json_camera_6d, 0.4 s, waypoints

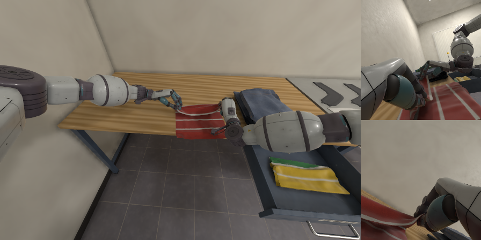R 253 -88 737, 7 -21 98, 5 -98 -21, 0, tips 18 53 153, 32 63 155, 7 62 153. L -14 -75 728, 68 66 32, -74 60 32, 0, tips 18 -52 154, 29 -63 155, 5 -65 156. Base. Head 5 45. Camera 1330, 0 -71 -71
{"right": {"position": [0.253, -0.088, 0.737], "rotation": [-0.997, -0.060, 0.054, 0.047, -0.976, -0.214], "gripper": 0.000, "thumb": [0.018, 0.053, 0.153], "index": [0.032, 0.063, 0.155], "middle": [0.007, 0.062, 0.153]}, "left": {"position": [-0.014, -0.075, 0.728], "rotation": [-0.023, 0.452, -0.892, -0.736, 0.596, 0.321], "gripper": 0.000, "thumb": [0.018, -0.052, 0.154], "index": [0.029, -0.063, 0.155], "middle": [0.005, -0.065, 0.156]}, "base": [0.000, 0.000, 0.000], "head": [0.087, 0.785]}

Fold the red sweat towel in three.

{"right": {"position": [0.253, -0.086, 0.738], "rotation": [-0.996, -0.062, 0.064, 0.046, -0.974, -0.221], "gripper": 0.000, "thumb": [0.025, 0.083, 0.140], "index": [0.028, 0.041, 0.145], "middle": [0.007, 0.055, 0.150]}, "left": {"position": [-0.014, -0.072, 0.729], "rotation": [-0.029, 0.457, -0.889, -0.726, 0.602, 0.333], "gripper": 0.000, "thumb": [0.025, -0.084, 0.140], "index": [0.029, -0.044, 0.146], "middle": [0.006, -0.054, 0.150]}, "base": [0.001, 0.000, 0.000], "head": [0.088, 0.785]}
